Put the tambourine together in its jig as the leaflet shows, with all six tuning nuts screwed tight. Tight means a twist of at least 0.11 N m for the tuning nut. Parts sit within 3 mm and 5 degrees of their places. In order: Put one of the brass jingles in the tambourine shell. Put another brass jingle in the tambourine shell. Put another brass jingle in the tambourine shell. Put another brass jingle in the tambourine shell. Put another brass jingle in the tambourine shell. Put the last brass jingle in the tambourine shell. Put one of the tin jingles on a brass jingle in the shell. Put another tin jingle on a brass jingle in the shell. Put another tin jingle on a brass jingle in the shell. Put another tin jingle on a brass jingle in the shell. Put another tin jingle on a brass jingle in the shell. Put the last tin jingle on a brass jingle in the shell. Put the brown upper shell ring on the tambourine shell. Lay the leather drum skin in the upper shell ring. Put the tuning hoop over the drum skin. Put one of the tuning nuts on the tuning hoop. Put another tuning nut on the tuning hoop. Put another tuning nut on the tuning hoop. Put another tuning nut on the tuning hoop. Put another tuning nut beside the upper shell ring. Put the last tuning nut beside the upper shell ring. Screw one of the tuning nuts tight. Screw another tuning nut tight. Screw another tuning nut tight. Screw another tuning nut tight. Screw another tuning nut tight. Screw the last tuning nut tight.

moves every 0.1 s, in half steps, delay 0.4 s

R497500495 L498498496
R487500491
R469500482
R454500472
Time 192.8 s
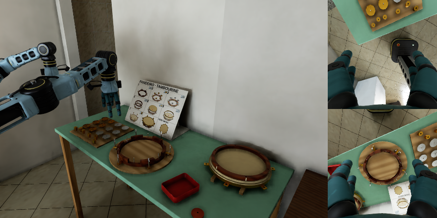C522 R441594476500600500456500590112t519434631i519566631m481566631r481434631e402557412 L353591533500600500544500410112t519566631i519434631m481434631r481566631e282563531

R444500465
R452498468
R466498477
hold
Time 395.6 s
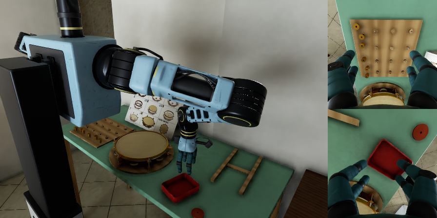C522 R523635429500600500467500406056t519464631i519536631m481535631r481464631e544545364 L390622557500600500565499576100t519558631i519441632m481441631r481559631e343528511

L567542367498498501500t500488500i500511500m500511500r500489500
L567542366t500488500i500511500m500511500r500489500
L565548371t500488500i500511500m500511500r500489500
L560558380499498498500t500489500i500512500m500512500r500488500
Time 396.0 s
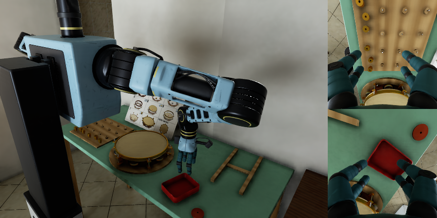C522 R523635429500600500467500406056t519464631i519536631m481535631r481464631e544545364 L399628540500600501564499577074t519544631i519453631m481454631r481547631e343528511

L545576408t500495500i500512500m500512500r500488500
L530588440499498498500t500496500i500505500m500505500r500495500e533580508
L513574469i500506500m500506500r500494500
Lt500495499i500505499m500505499r500495499
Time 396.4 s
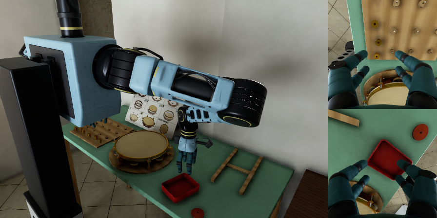C522 R523635429500600500467500406056t519464631i519536631m481535631r481464631e544545364 L409635521499600500564500577048t519529631i519465632m481466631r481535632e346536513

Lt500499499i500502499m500502499r500498499
Lt499500500i500502500m500501500r500498500
Lt500501500
hold
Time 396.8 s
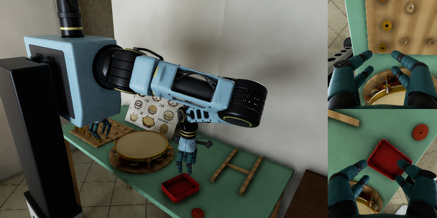C522 R523635429500600500467500406056t519464631i519536631m481535631r481464631e544545364 L414647511500600500563500578034t519524631i519474632m481474631r481526632e351549514

L499502498
L501514502500496500500
L499528503500494500500
L499538503502492499500
L499538503
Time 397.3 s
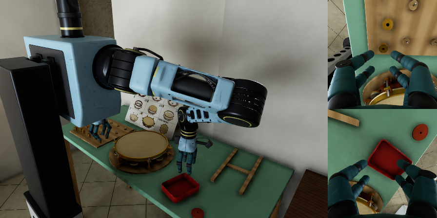C522 R523635429500600500467500406056t519464631i519536631m481535631r481464631e544545364 L414648511500600500563500578030t519523631i519476631m481476631r481523631e351550514

L500528500502496499500
hold
L499506498500498500500
hold
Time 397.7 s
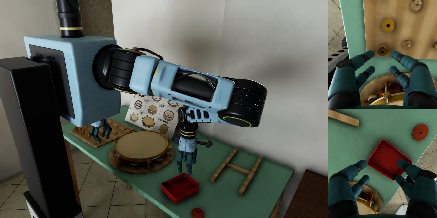C522 R523635429500600500467500406056t519464631i519536631m481535631r481464631e544545364 L414652512500600500561500579030t519523631i519477631m481476631r481523631e352552514

hold
L499500498
Lt500495501i500506500m500507500r500494500
Lt500490501m500511500
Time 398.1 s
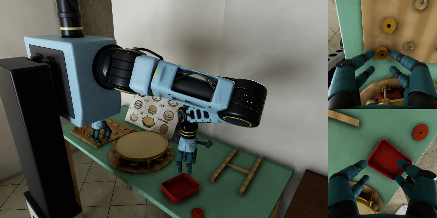C522 R523635429500600500467500406056t519464631i519536631m481535631r481464631e544545364 L414655512500600500560500580030t519523631i519477631m481476631r481523631e353555514

Lt500493501i500506500m500506500r500494500
Lt500494500i500506500m500506500r500494500
Lt500496498i500506498m500505498r500494498
Lt500489495i500516494m500515494r500485494
Lt500485493i500523489m500521490r500479490
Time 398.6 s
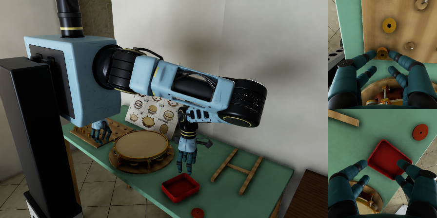C522 R523635429500600500467500406056t519464631i519536631m481535631r481464631e544545364 L414655512500600500559500580020t519517632i519481632m481482631r481519631e353555514

Lt500487495i500520491m500516493r500485493
Li500520491m500509496r500491496
Li500519492r500492497
L499496498t500489496i500518493m500507497r500493497
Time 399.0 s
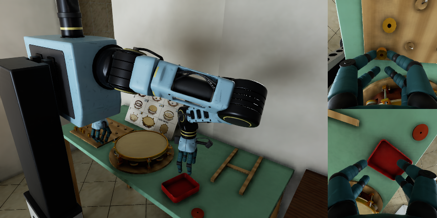C522 R523635429500600500467500406056t519464631i519536631m481535631r481464631e544545364 L414655512500600500559500580014t519514631i519483631m481491629r481509629e353555514

L499476498r500494497
L499450498t500490496i500517493m500506497
L501414497i500516494m500505498r500495498
L511390495t500491497i500515494r500496498
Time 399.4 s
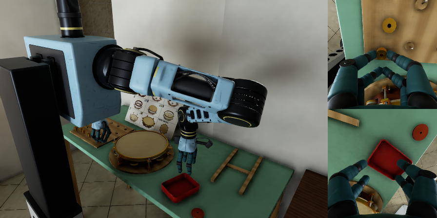C522 R523635429500600500467500406056t519464631i519536631m481535631r481464631e544545364 L414655512500600500559500580014t519514631i519484631m481495628r481506628e353555514

L546398484500502500500m500504498
L584422471
L614454460t500491497r500496498
L632476456i500514494
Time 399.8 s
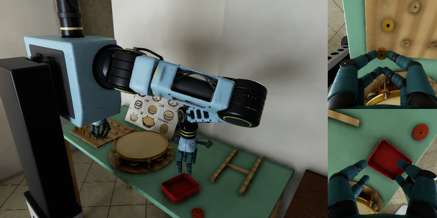C522 R523635429500600500467500406056t519464631i519536631m481535631r481464631e544545364 L415647512500600500559500581014t519514631i519483631m481494628r481507628e352551514

L639490452500502500500e615602516
L641494451t500492497i500514495m500503499r500497499
L643496450i500513495
L642496448500502500500
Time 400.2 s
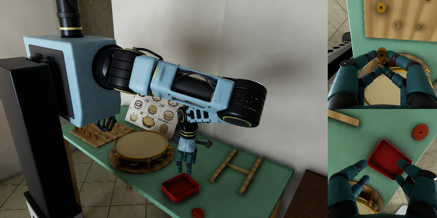C522 R523635429500600500467500406056t519464631i519536631m481535631r481464631e544545364 L427636508500600500560500580014t519514631i519484631m481494628r481507628e354552516

L643496450
L643496450
L643496450502502499500
L641496451
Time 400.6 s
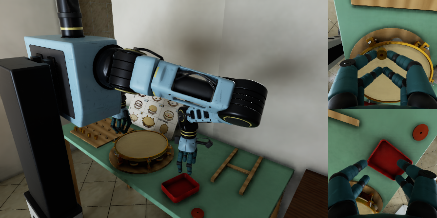C522 R523635429500600500467500406056t519464631i519536631m481535631r481464631e544545364 L448635501500600500560500580014t519514631i519484631m481494628r481507628e372567518

L641494451501502497500
L641496451501502497500
L641496451
L638496450501502497500
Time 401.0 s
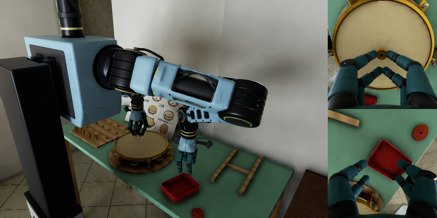C522 R523635429500600500467500406056t519464631i519536631m481535631r481464631e544545364 L471635493499600500561501579014t519514631i519484631m481494628r481507628e395576515

L631496454
L619496460
L582496472
L546498484
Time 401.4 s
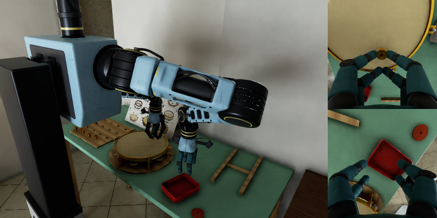C522 R523635428500600500467500406056t519464631i519536631m481535631r481464631e544545364 L493635486498600500562501579014t519514631i519484631m481494628r481507628e417577507

hold
hold
hold
hold
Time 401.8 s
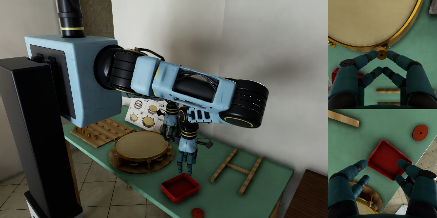C522 R524636428500600500467500406056t519464631i519536631m481535631r481464631e544545364 L510635480498600500562501578014t519514631i519484631m481494628r481507628e435573497

hold
hold
L496498502
hold
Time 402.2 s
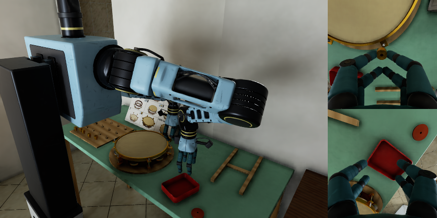C522 R523635429500600500467500406056t519464631i519536631m481535631r481464631e544545364 L511635480499600500562500578014t519514631i519484631m481494628r481507628e437572495

hold
hold
hold
L496500502
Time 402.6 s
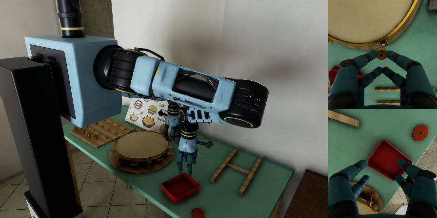C522 R523635428500600500467500406056t519464631i519536631m481535631r481464631e544545364 L512635480500600500562500578014t519514631i519484631m481494628r481507628e437572495

L496504504
L497508508
L497510508
L498512505
L496514502
L496514500
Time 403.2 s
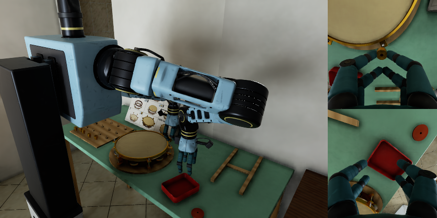C522 R523635428500600500467500406056t519464631i519536631m481535631r481464631e544545364 L511635480500600500562500578014t519514631i519484631m481494628r481507628e437572495

L496514500
L497514499
L497514499
L497514499
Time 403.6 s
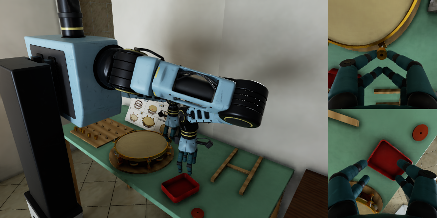C522 R523635428500600500467500406056t519464631i519536631m481535631r481464631e544545364 L512637481499600500562500578014t519514631i519484631m481494628r481507628e437572495

L497514499
L497514499
L496516502
L496514502
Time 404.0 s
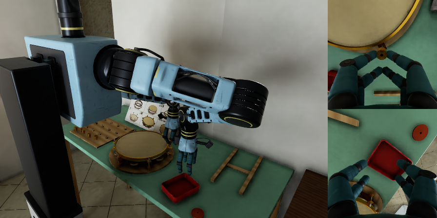C522 R523635428500600500467500406056t519464631i519536631m481535631r481464631e544545364 L511640481499600500562500578014t519514631i519484631m481494628r481507628e437573494

L496510502
L497506499
hold
hold
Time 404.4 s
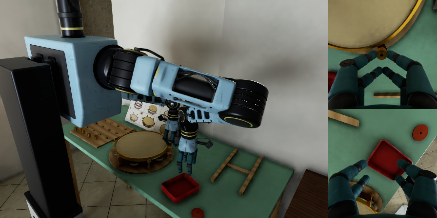C522 R523635428500600500467500406056t519464631i519536631m481535631r481464631e544545364 L511642481499600500562500578014t519514631i519484631m481494628r481507628e437573493

hold
Lt500494498i500511496m500502499r500498499
Lt500497500i500505499m500501500r500499500
Lt500501500i500499500m500499500r500501500
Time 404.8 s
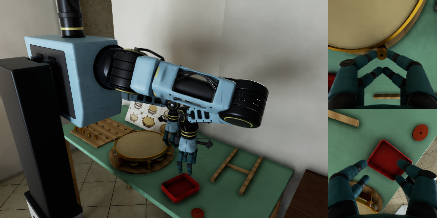C522 R523635428500600500467500406056t519464631i519536631m481535631r481464631e544545364 L512643481500600500562500578015t519515632i519483631m481494628r481507628e437574493

Lt500503500i500497500m500497500r500503500
Lt500504499i500495500m500495500r500505500
Lt500509499i500491499m500488501r500511501
Lt500507500i500494500m500487502r500512502
Li500497500m500489502r500511502
L496496500t500501500m500493501
L480480505i500501500m500496501r500504501
L458458514
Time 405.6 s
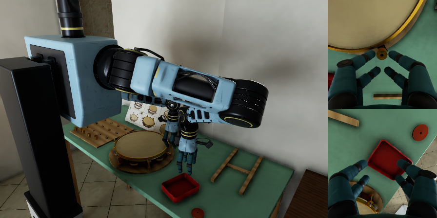C522 R523635428500600500467500406056t519464631i519536631m481535631r481464631e544545364 L511643481500600500562500578028t519521631i519477631m481487629r481514629e437574493

L424456527500502500500m500498501
L392468539500504500500
L367484547500508500500
L355494551498510501500
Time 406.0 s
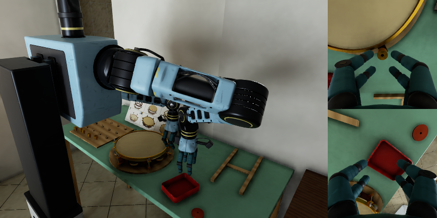C522 R523636428500600500467500406056t519464631i519536631m481535631r481464631e544545364 L511642481500600500562500578031t519524631i519476631m481478630r481522631e437574493

L351498551498510501500
L351500551499512503500
L351500551499512503500
L349500552499512503500
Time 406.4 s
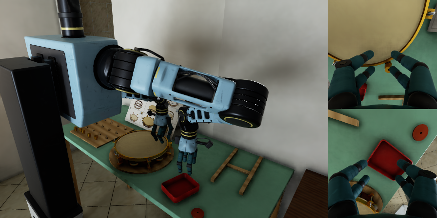C522 R523635428500600500467500406056t519464631i519536631m481535631r481464631e544545364 L495637487501600501564499577031t519524631i519476631m481477631r481523631e424576504

L349500552499512503500
L349500552499510503500
L349500552499510503500
L351500551499510503500
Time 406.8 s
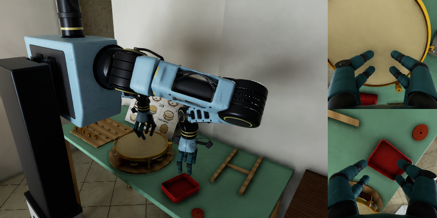C522 R523635428500600500467500406056t519464631i519536631m481535631r481464631e544545364 L473637495501600501568499573031t519524631i519476631m481476631r481523631e402576514

L351500551498512501500
L351500551500512500500
L351498551501512502500
L353498550501510502500
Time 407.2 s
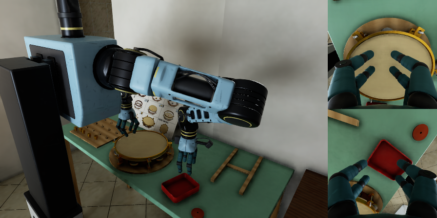C522 R523635429500600500467500406056t519464631i519536631m481535631r481464631e544545364 L451637503501600500572499569031t519524631i519476631m481476631r481523631e380569519

L355504551501510502500
L361514548498510501500
L387542539498510501500
L424570527500508500500
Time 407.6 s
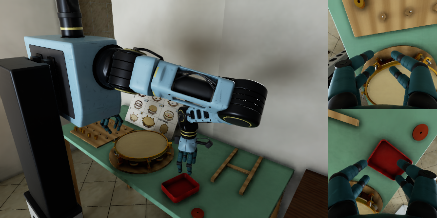C522 R523635429500600500467500406056t519464631i519536631m481535631r481464631e544545364 L428637511501600500577499564031t519524631i519476631m481476631r481523631e359555518

L460568514
L482548505
hold
hold
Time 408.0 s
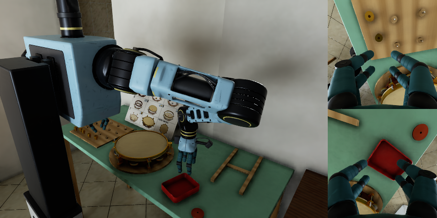C522 R523635429500600500467500406056t519464631i519536631m481535631r481464631e544545364 L408641518501600500580500560031t519524631i519476631m481476631r481523631e347541514

hold
hold
hold
hold
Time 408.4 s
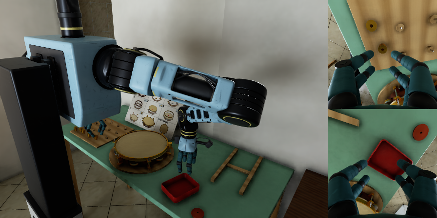C522 R523635429500600500467500406056t519464631i519536631m481535631r481464631e544545364 L405648520500600500581500559031t519524631i519476631m481476631r481523631e348543513

L501498497
hold
L501498497
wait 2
L500514500
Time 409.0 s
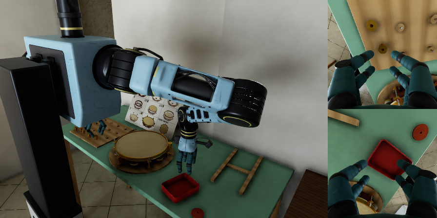C522 R523635429500600500467500406056t519464631i519536631m481535631r481464631e544545364 L405648520500600500581500559031t519524631i519476631m481476631r481523631e348543513

L500528500
L500538500
L500538500
L497528499
hold
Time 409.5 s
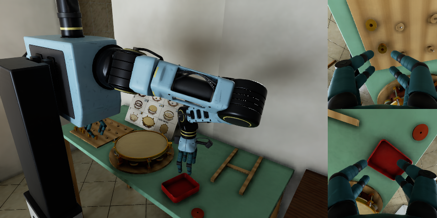C522 R523635429500600500467500406056t519464631i519536631m481535631r481464631e544545364 L405649520500600500581500559031t519524631i519476631m481476631r481523631e348543514

L498506496
L499502498
hold
hold
